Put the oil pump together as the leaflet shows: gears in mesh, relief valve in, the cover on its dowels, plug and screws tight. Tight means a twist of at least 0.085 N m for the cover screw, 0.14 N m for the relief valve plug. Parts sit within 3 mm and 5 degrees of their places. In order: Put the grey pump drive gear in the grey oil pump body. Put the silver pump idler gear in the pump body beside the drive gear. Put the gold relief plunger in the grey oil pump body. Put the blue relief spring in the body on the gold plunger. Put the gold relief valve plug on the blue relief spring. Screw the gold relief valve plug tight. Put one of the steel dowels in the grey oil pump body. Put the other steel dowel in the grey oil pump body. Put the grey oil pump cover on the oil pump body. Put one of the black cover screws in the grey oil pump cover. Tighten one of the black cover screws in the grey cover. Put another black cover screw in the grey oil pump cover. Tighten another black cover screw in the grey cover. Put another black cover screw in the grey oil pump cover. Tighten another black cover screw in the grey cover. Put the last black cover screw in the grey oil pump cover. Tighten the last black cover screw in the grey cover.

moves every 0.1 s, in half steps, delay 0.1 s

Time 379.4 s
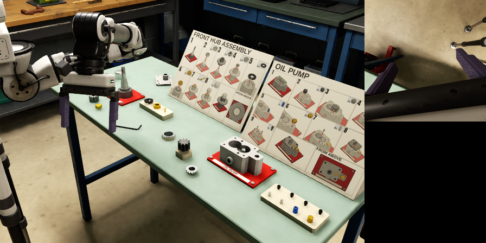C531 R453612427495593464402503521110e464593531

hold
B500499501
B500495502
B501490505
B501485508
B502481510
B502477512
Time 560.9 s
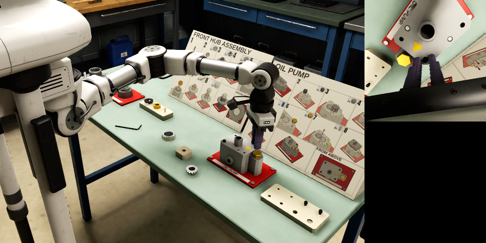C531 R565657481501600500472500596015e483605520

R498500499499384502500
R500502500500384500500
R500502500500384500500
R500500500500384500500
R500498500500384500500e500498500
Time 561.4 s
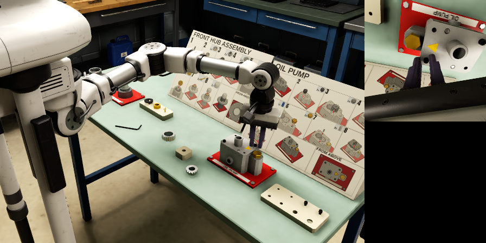C531 R565657481501600500401501514015e483602520

R500500500498384499500
R500500500498384499500
R499500502500384500500
R500500500500384500500
R500500500500384500500
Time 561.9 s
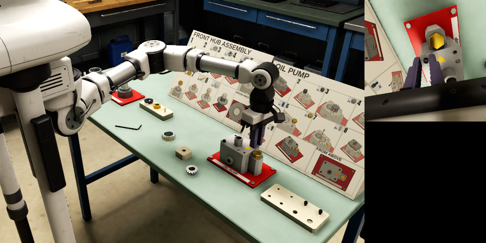C531 R565657481501600500430501428015e483601520

R500500500500384500500
R498500499500384500500
R498500499498384499500
R500500500498384499500
R500500500500384500500
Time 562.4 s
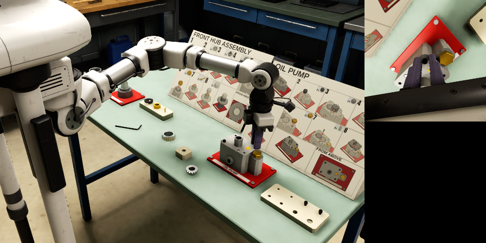C531 R565657481501600500527500404015e483598520

R501500498499384502500
R501500498500384500500
R500500500500384500500
R500500500500384500500e498490499
R500500500500408500500
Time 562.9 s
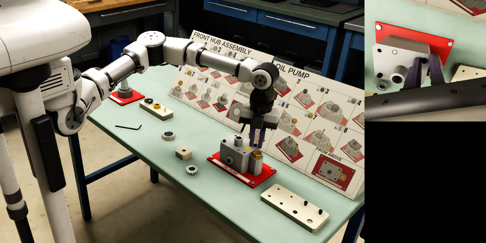C531 R565657481501600500597499475015e483594519

R500500500500454500500
R500500500500488500500
hold
R500500500500500500484
hold
hold
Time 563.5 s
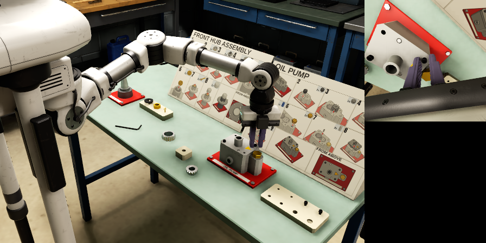C531 R565657481501600500600499506015e483593519

hold
hold
hold
R502500501500526500500
R502500501500570500500
R502500501500602500500
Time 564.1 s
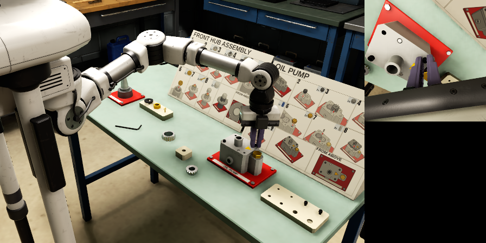C531 R564657481500600500600500493008e483594519

R502500501498614499500
R504500501498618499500
R504500501500618497500
R504500501500618497500
R504498501500618497500
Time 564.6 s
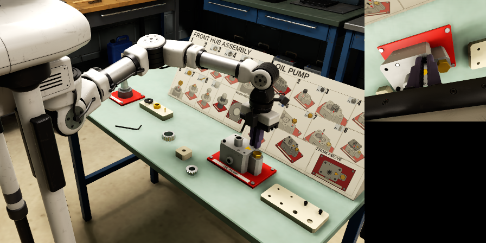C531 R564657481500600500556500417008e483597519

R504498501501618498500
R504498501500616497500
R506498499500616497500
R506498499500618497500
R506498499501618498500
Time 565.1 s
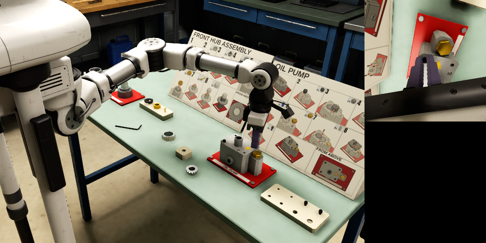C531 R564657481500600500456500410008e483600520

R504498498500618500500
R503498500500618500500e502520501
R503498500498620499500
R502498501498620499500
R503498502501618498500
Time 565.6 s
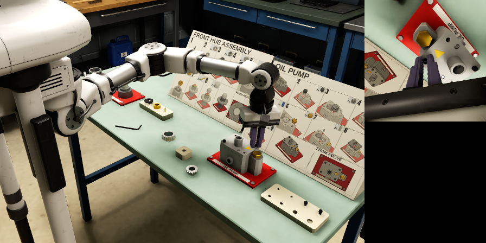C531 R564657481500600500400500493009e483603520

R504498501501618498500
R503498500501618498500
R503498500498618499500
R501498498500618500500
R501498498500618500500
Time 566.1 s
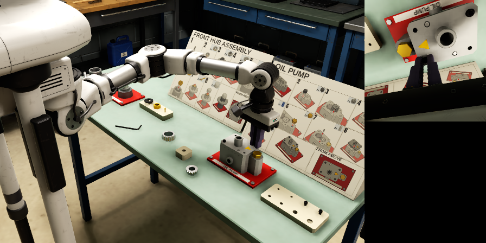C531 R565657481501600500444500583009e483605520

R501498498501618498500
R501500498500592500510
R500500500500548500500
hold
hold
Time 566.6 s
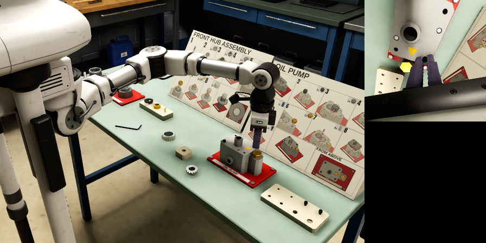C531 R565657481501600500524500597016e484606520

hold
hold
R501486496500494500503
R506474489500484500500
R519474469500458500500
R531486448500432500500
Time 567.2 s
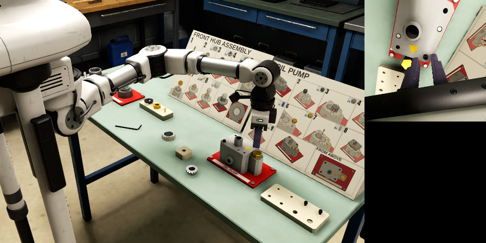C531 R566654480501600500517500599021e486603518

R538498436500414500500
R537504437500404500500
R533508442500400500500
R531510448500400500500
R530512449500402500500
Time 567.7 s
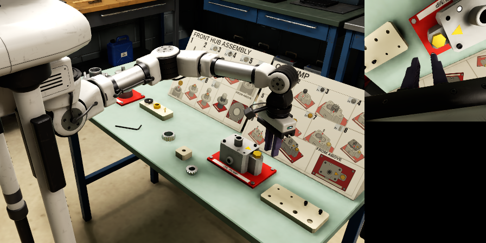C531 R574654466501600500447500585021e495602509

R528512451500402500500e532506459
R528514451500400500500e531508458
R528516451500400500500e529506457
R530516449501402498500e529504454
R531516448501402498500e528506451
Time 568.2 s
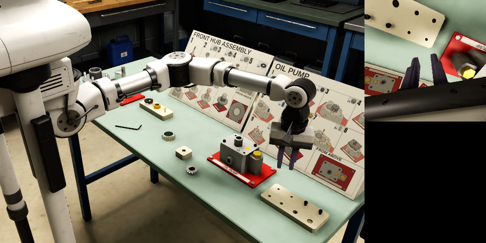C531 R582657453500600500401500512021e504603497

R532522446500400500500
R532526443500402500500
R530528445501416498500
R527528453501434498500
R520522468501456498500
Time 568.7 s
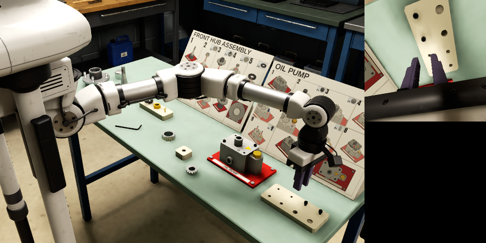C531 R591664438500600501430500429021e513606480

R512516481500476500500
R505508494500490500500
hold
R500500500
hold
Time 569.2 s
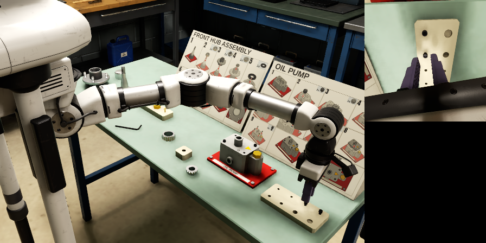C531 R593666434500600501442500418021e514607477

hold
R500508500
R500516500
R500522500498500499500
R500520500
R500514500
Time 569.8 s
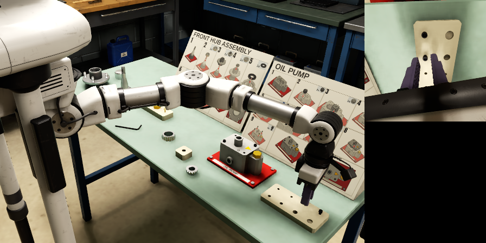C531 R593670434500600500442500418021e514609477

R500508500
R500504500
R500502500
R501500498501500498478
hold
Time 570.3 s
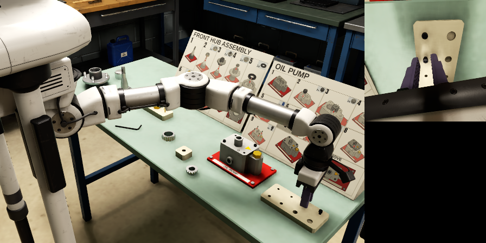C531 R594672434501600500442501418021e514610477

R498500499500500500500
hold
R500500500
hold
hold
hold
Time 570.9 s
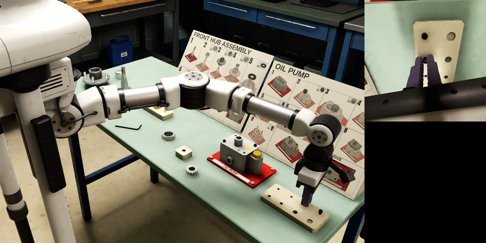C531 R593671434501600500442501418009e514610477

R500486500
R499470502500496500500
R497444508500478500500
R489426517500456500500
R478416534500434500500
R466420552500416500500
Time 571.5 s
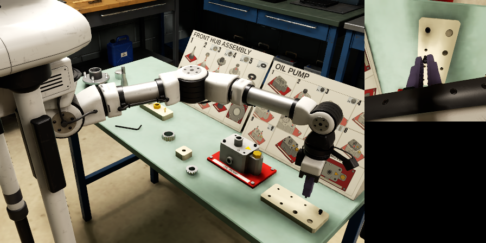C531 R592659436501600500461501408009e512602482

R458434566500404500500
R452448571500400500500
R450462573499398502500
R452472574499396502500
R452482574499394502500
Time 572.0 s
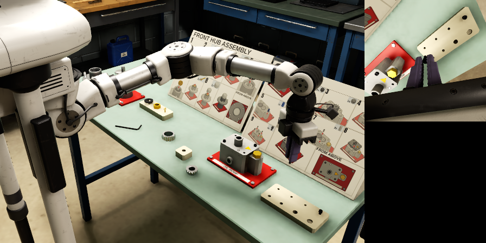C531 R580644453501600500546499411009e500592500

R450486573500396500500e446482562
R449494574500396500500
R449498577500396500500
R447504580499396502500
R446510582499396502500
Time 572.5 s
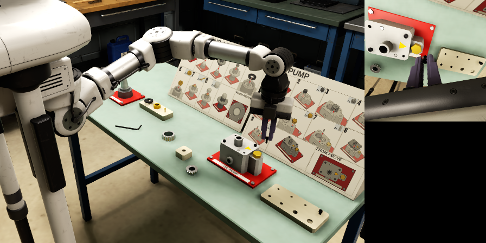C531 R567642473502600500599498485009e484587515

R445518584499400502500
R444526581500410500500
R454532568500430500500
R465532551500448500500
R478526534499468502500
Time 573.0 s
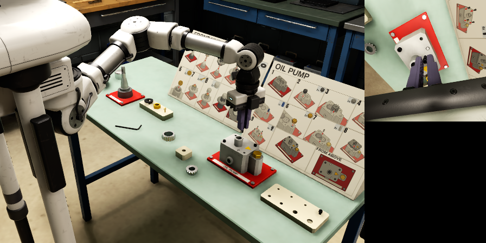C531 R553648493502600500581499559009e468584525

R488520519500484500500
R494510508500494500500
hold
R500500500
hold
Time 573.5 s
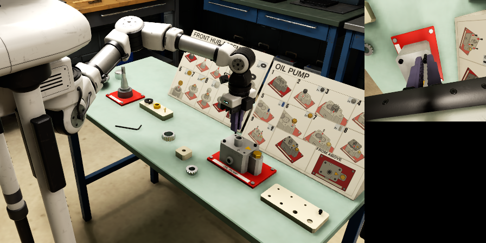C531 R550652496501600500574499568009e465585527

R503500500500498500500
R503504500500484500500
R503508500500474500500
R503510500500480500500
R500508500
